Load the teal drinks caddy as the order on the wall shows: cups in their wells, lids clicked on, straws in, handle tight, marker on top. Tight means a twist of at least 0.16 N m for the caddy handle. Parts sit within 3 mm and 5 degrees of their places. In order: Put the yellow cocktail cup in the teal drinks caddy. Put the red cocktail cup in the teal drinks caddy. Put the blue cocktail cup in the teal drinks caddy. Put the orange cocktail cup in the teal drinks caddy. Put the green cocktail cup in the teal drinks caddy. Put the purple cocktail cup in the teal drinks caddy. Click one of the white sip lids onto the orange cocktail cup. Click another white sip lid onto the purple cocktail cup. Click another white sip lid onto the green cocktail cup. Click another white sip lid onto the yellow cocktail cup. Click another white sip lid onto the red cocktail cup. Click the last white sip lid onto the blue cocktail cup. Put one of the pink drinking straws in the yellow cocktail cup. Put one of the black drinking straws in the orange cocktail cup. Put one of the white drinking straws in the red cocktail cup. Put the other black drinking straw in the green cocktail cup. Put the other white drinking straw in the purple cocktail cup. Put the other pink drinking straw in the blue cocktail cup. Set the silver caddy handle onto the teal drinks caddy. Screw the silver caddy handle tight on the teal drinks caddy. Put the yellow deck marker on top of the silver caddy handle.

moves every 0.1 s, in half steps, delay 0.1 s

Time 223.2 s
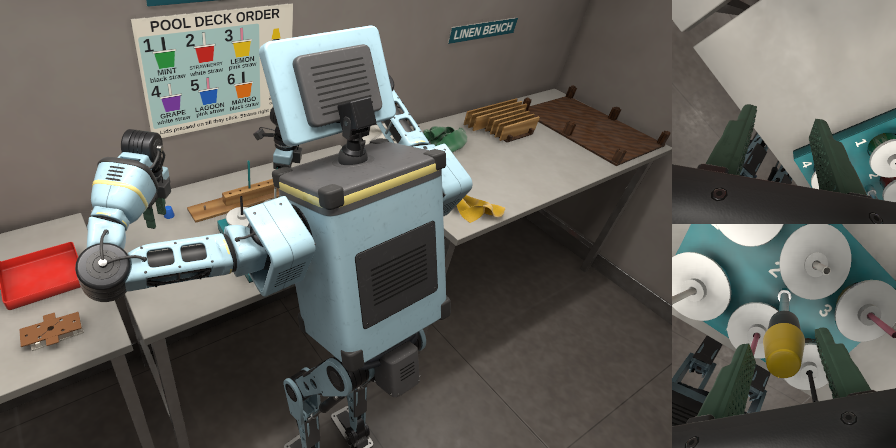C539 R479712551500600500514500599052e541655596 L402706491500600500519500598046e400680420

R530424526
R553434545
R571452560
R580470566e592502528
R582484570501500497518e600506526
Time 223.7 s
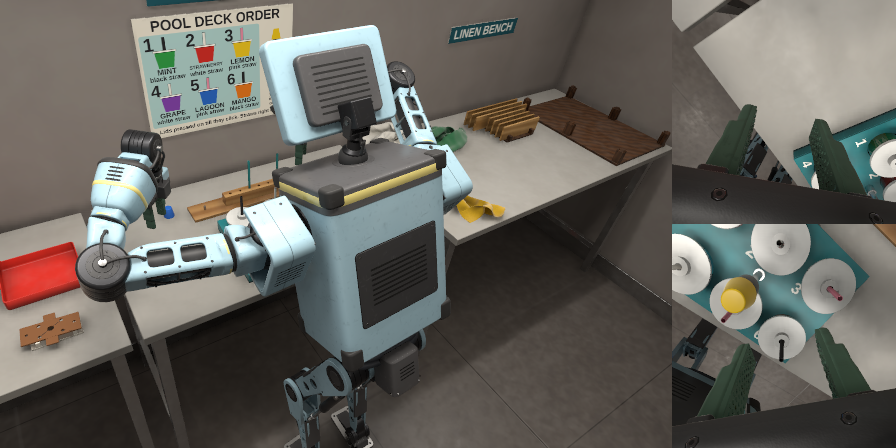C539 R492695561499600500514500599052e556650600 L402706491500600500519500598046e400680420

R582492570
R584498569
R585502570
R586504572
R585506570e597530498
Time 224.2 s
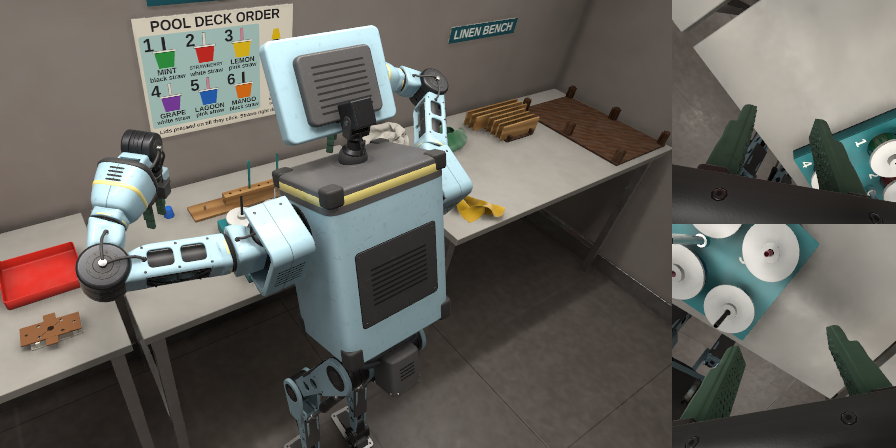C539 R515694580500600500513500599070e583655606 L402706491500600500519500598046e400680420

R581512568e595530491
R575518562
R561522550
R536524529
R515518514
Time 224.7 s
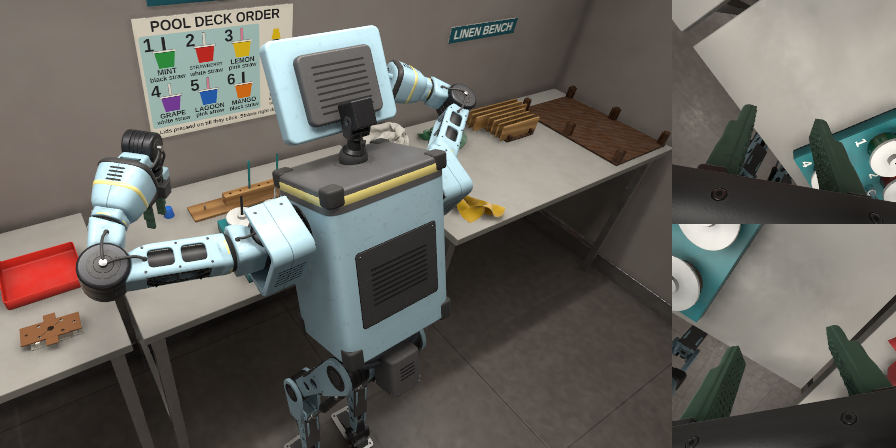C539 R534698596500600500513500599070e607664604 L402706491500600500519500598046e400680420

R505508504
hold
hold
hold
hold
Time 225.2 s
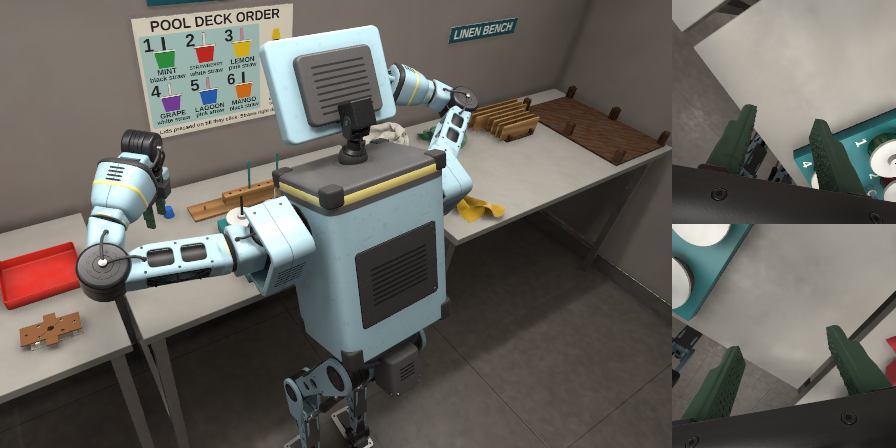C539 R535700597500600500513500599070e609666603 L402706491500600500519500598046e400680420

hold
hold
hold
hold
hold
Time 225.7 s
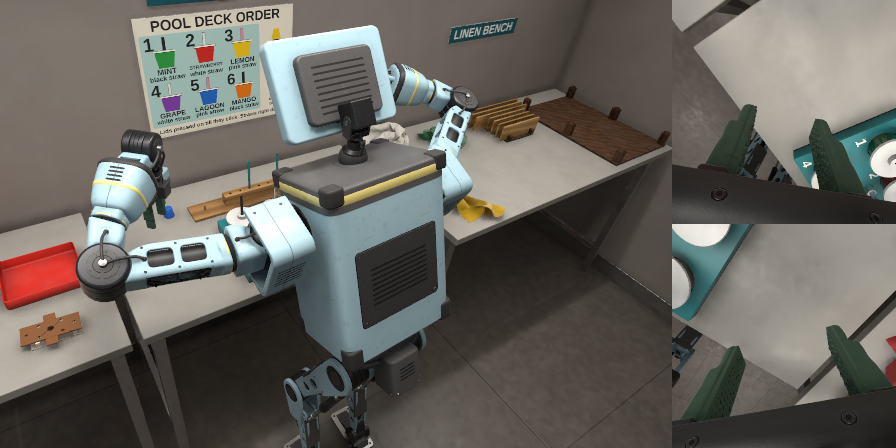C539 R535700597500600500513500599070e609666604 L402706491500600500519500598046e400680420

done
